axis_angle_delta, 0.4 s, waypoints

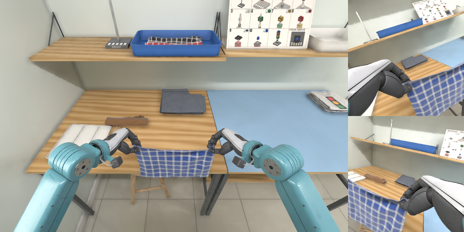R 450 -132 1003, 17 53 -83, 98 1 20, 0, tips 16 41 122, 20 54 124, 4 53 123. L 449 132 1003, 18 -43 -88, -98 0 -20, 0, tips 15 -43 123, 21 -54 125, 4 -53 124. Base. Head 0 43. Camera 123 0 1462, 73 0 -68, 0 -100 0

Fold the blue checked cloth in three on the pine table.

right position: 2.3 0.0 -0.8; rotation: 0.02 0.98 -0.20 1.0; thumb: 0.1 0.8 -0.3; index: 0.0 -0.7 -0.3; middle: 0.0 -0.1 0.0
left position: 2.2 0.0 -0.7; rotation: 0.00 1.00 -0.04 0.9; thumb: 0.1 -0.9 -0.4; index: -0.1 0.8 -0.3; middle: 0.0 0.1 0.0
base: 0.0 0.0 0.0
